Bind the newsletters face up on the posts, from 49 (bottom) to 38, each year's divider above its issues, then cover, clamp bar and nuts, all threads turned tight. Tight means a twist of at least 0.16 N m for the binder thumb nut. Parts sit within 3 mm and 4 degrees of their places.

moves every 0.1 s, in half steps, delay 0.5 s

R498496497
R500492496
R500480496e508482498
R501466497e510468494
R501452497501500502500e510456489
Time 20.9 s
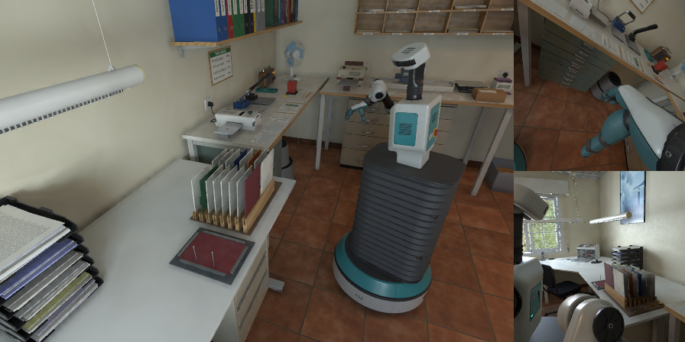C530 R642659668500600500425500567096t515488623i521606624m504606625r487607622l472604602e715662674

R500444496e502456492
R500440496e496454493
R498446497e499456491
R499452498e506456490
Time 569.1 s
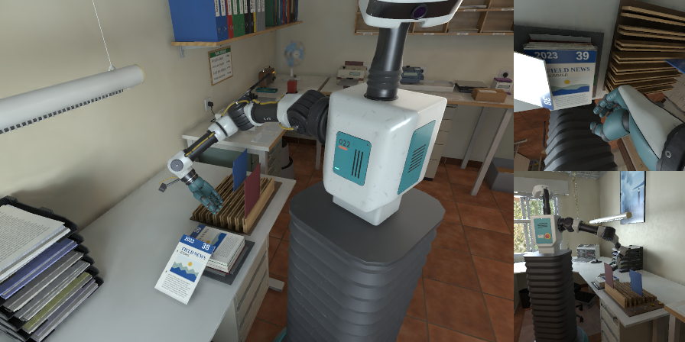C530 R451666466566536434512582556017t515531624i521563626m504563626r488563622l472565609e483582498

hold
hold
hold
R494502497499504503500
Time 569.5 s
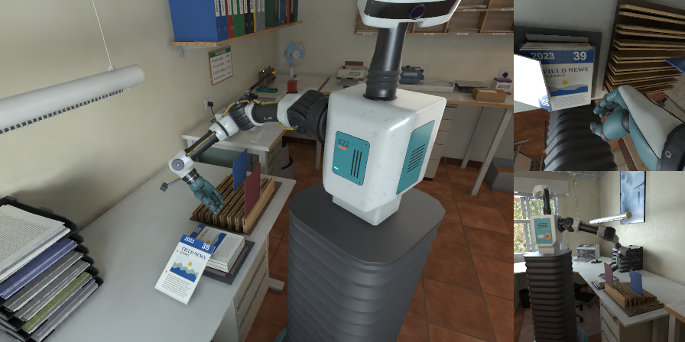C530 R451666467566536433512582556017t515531624i521563626m504563626r488563622l472565609e485582499

R484508496500510507500
R467518492500520512500
R452528489499530514500
R437540484498540517500
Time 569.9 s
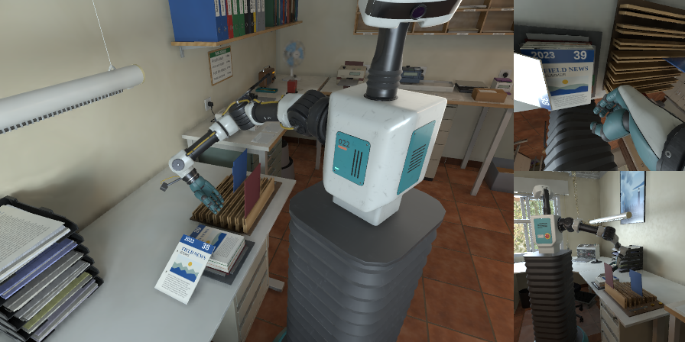C530 R451666466566536434512582556017t515531624i521563626m504563626r488563622l472565609e484582499

R431548481498544517500
R435546476497544515500
R445542474498538513500
R460530479498530508500
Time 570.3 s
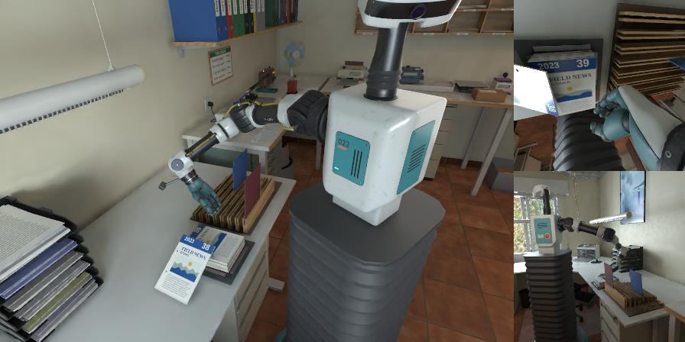C530 R446669465557539428512583555017t515531624i521563626m504563626r488563622l472565609e485585498

R474520483499520505500
hold
R497500495501504502500
hold
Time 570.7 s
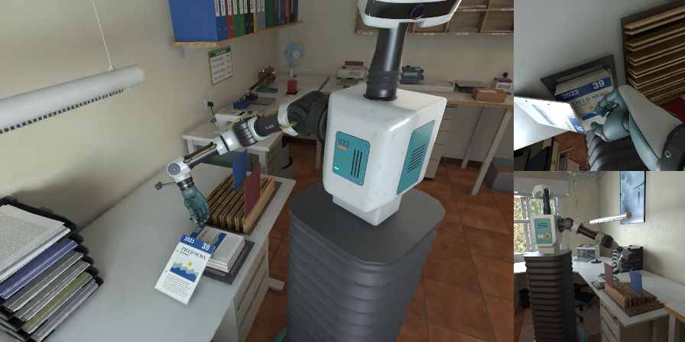C530 R432678461531542415518586548017t515531624i521563626m504563626r488563622l472565609e487597493

hold
hold
R501498495
R497500490
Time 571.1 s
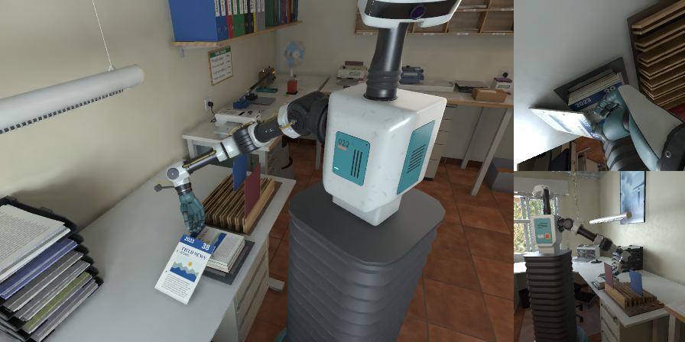C530 R426682459520542411521587545017t515531624i521563626m504563626r488563622l472565609e487603490

R493504483
R490508478
R490510471502500499500
R489510469
R488510472
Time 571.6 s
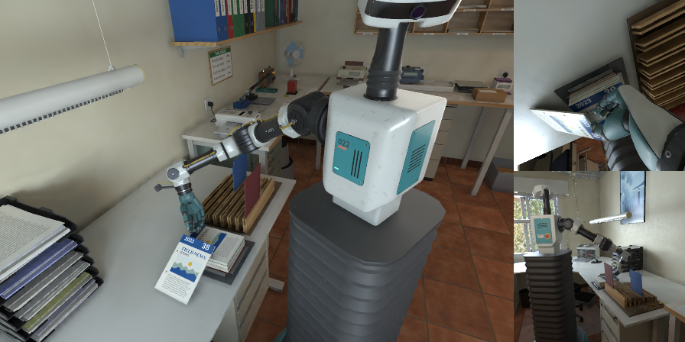C530 R426683458519542411521586546017t515531624i521563626m504563626r488563622l472565609e487603490

R491510477
R493508481
R494504482
R498502485
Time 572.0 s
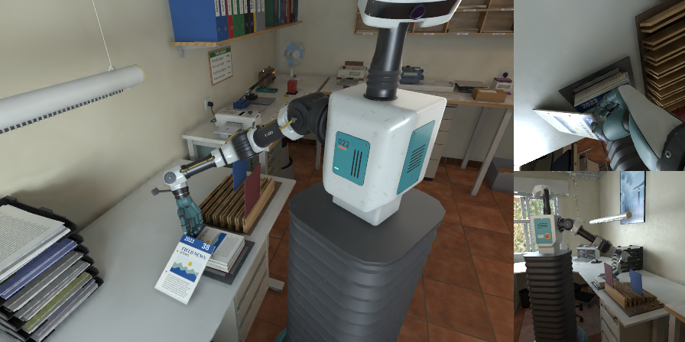C530 R424685454519542412522586546017t515531624i521563626m504563626r488563622l472565609e486608485

R499500491
hold
R501498497
hold
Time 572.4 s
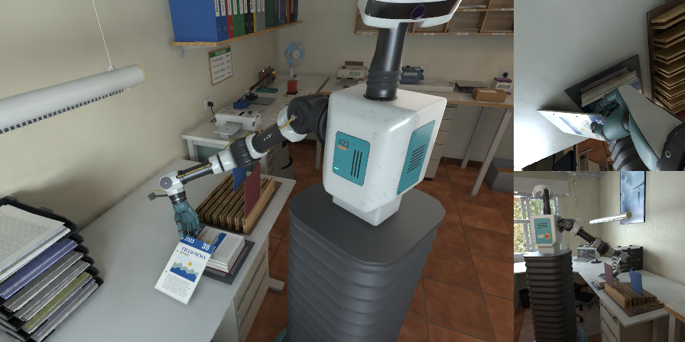C530 R421687450519543412522586546017t515531624i521563626m504563626r488563622l472565609e484612479

hold
hold
Rt500505500i500494500m500495500r500495500l500496500
hold
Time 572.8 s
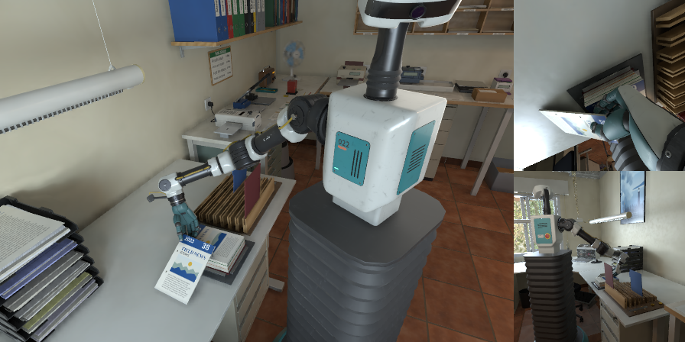C530 R421688449519543412522586546017t515531624i521563626m504563626r488563622l472565609e483613477

Rt500505500i500493500m500494500r500495500l500496500
Rt500505500i500493500m500494500r500495500l500496500
Rt500504500i500493500m500494500r500495500l500496500
Rt500505500i500498499m500494500r500495500l500496500
Rt501506498i500493498m500498499r500491500l500491500
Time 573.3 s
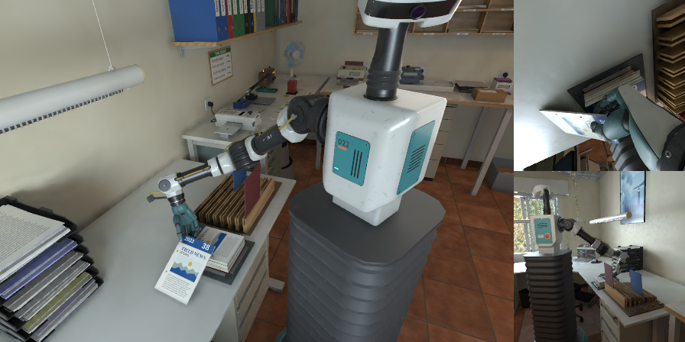C530 R421688449519543412522586546012t515533624i521560626m504561626r488561622l472563609e483613476

Rt502521491i499488495m500496497
R503494498t504533483i498482492m501493495r501495498
R503490498t505537480i498480491m501493496r502493496
R503482501i497479490m501492496r502492496
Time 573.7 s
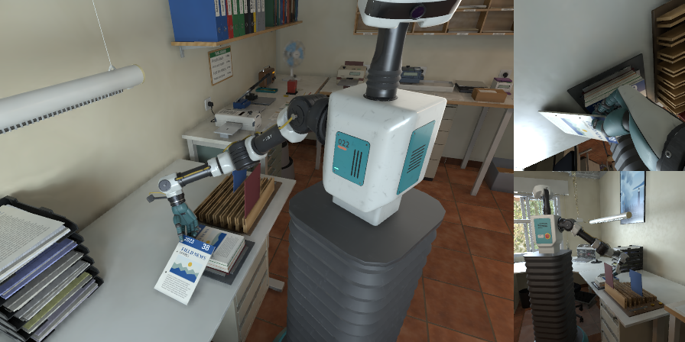C530 R421688449519543412522586546002t515537625i521553627m504554626r488555622l472557609e483613476

R501474502501502502500t504534482m500492496r501493496
R501458506i497477489
R502442508r501494497
R504428507498500501500r501496498
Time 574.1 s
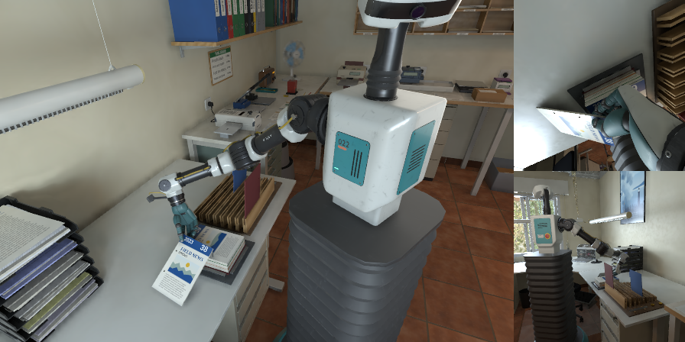C530 R421688449519543412522586546000t516539624i523552626m504552625r487552623l472549609e483613476

R509418504497498499500
R520424495492492498500
R535436484485484497500
R548458472475476496500
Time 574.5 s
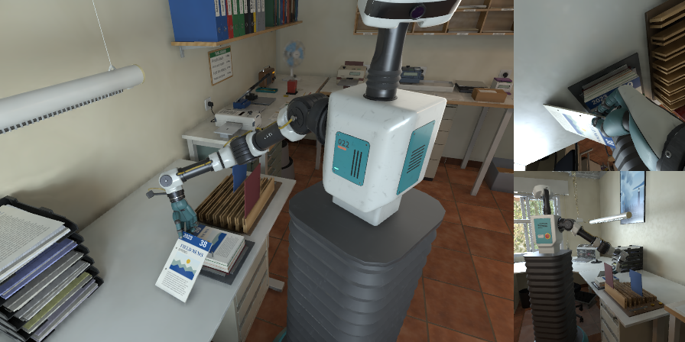C530 R420683449518543412521586547000t516539624i522553626m504551624r488549621l472549609e484610481

R560474460466468497500
R572488453459462497500t503535481m500494497
R576492448457458498500
R574494449457460498500
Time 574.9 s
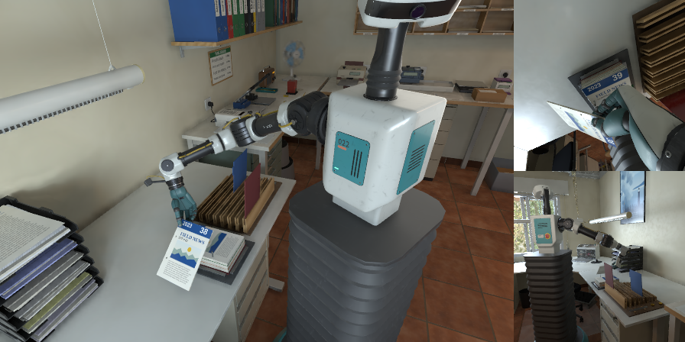C530 R423669450521541411520587545000t516539624i521553626m504551624r488549621l472549609e484597492

R566492454461464500500
R551494465468472500500
R534494475477480500500
R520494486487488498500
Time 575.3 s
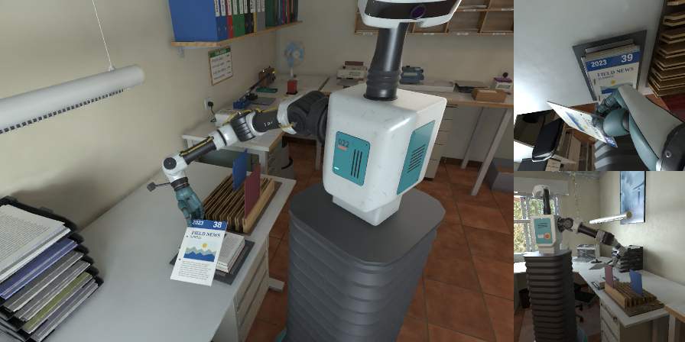C530 R436664442541520411514595527000t516539624i521553626m504551624r488549621l472549609e485592495

hold
hold
R503496498498500501500
hold
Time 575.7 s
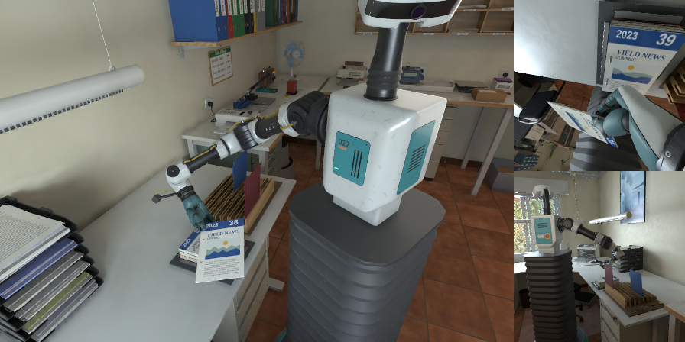C530 R448662434560499420510599506000t516539624i521553626m503551624r488549621l472549609e487600492

Rt502535481i497476488
Rm501495498l499506500
hold
Rl501504500
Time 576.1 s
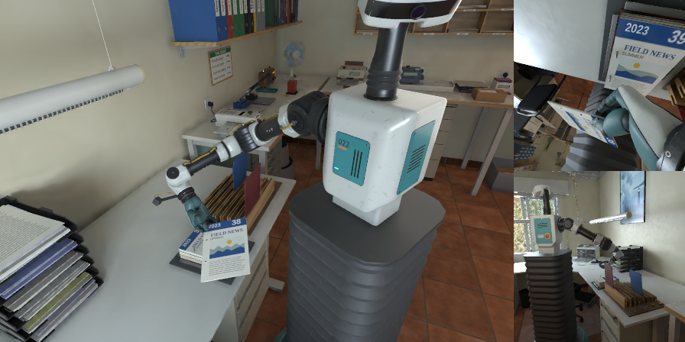C530 R449662433563496423510599503000t516539624i521553626m503551624r488549621l472549609e488602491

Rl503499498
Ri497477489
hold
hold
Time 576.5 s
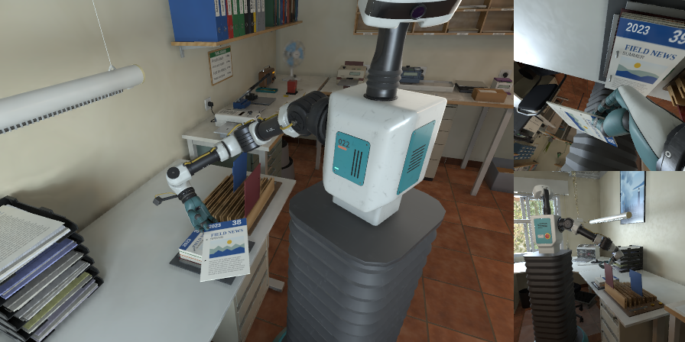C530 R450662433563495423510600502000t516539624i522552626m504551625r488549621l472552609e488602491

hold
hold
hold
B501499503
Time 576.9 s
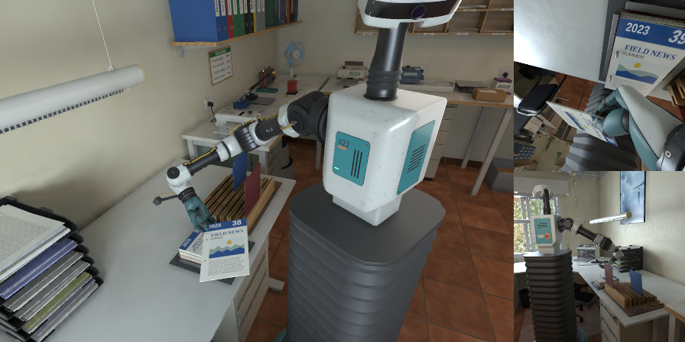C530 R450662433563495423510600502000t516539624i521553626m504552625r488550621l474552607e488602491

B503494513
R499498498 B507488528
B511482543
B515478555
B518474565
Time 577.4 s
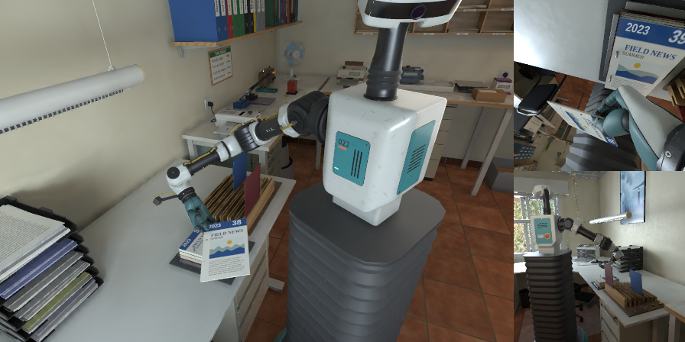C530 R450662433563495423510600502000t516539624i521553626m504552625r488550621l474552607e488602491

B520471572
B521470574
B521470575
B520471573
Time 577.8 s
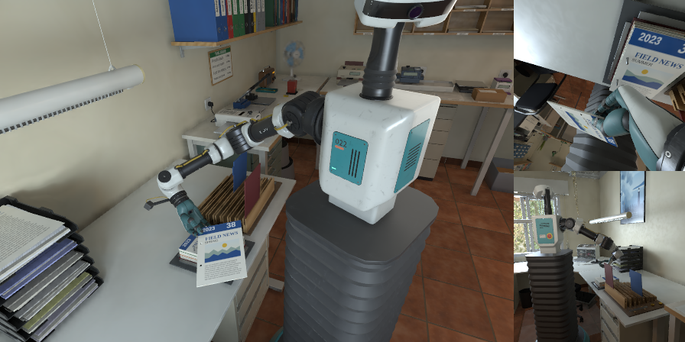C530 R443662427569496427509600503000t516539624i521553626m504552625r488550621l474552607e477603487

B518473566
B515477555
B511483543
R507494500 B508489529
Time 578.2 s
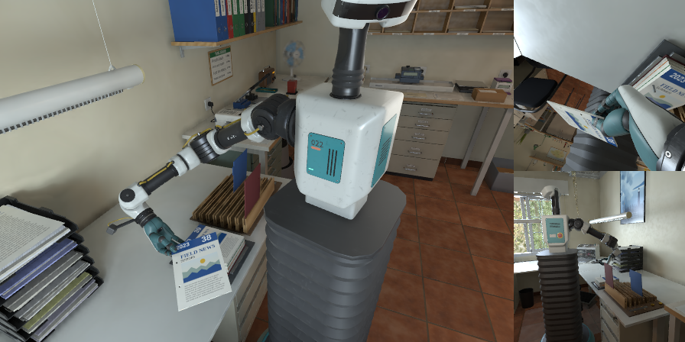C530 R426662406582495442509599505000t516539624i521553626m504552625r488550621l474552607e448602472

B504494515
hold
hold
hold
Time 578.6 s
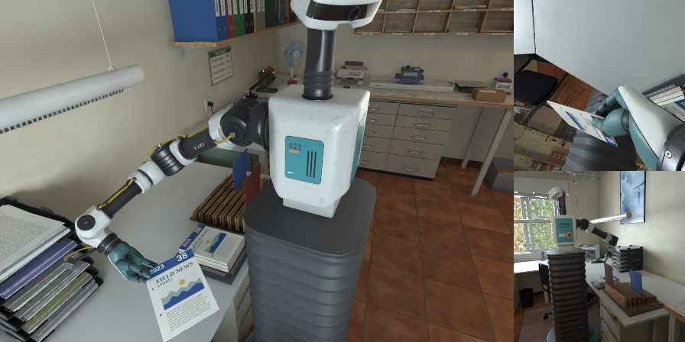C530 R414662383591495459508599506000t516539624i521553626m504552625r488550621l474552607e423602452

hold
hold
hold
hold
